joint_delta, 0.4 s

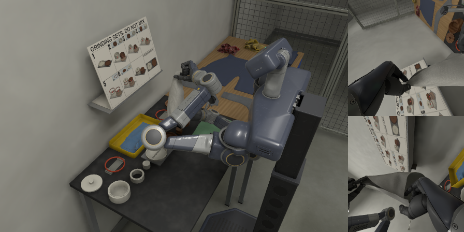R joints 82 -14 -67 100 104 -75 19, 415 -39 286, -17 80 57, 98 20 0, 16, tips 15 25 124, 15 68 125, 6 44 74, -10 40 66, -21 39 60. L joints 23 99 -50 121 49 -84 -11, 446 -8 495, 93 7 -37, -13 98 -13, 0, tips 13 -40 125, 16 -52 126, 7 -45 63, -10 -43 56, -22 -42 51. Torso joints 604. Base. Camera -92 982 1170, 38 -68 -63, -87 -49 1

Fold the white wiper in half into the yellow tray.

R495494503498496499495494t500504500i500496500m500500500r500500500l499500499 Lt502487496i502512495m500500500r500500500l501501501 B500500500
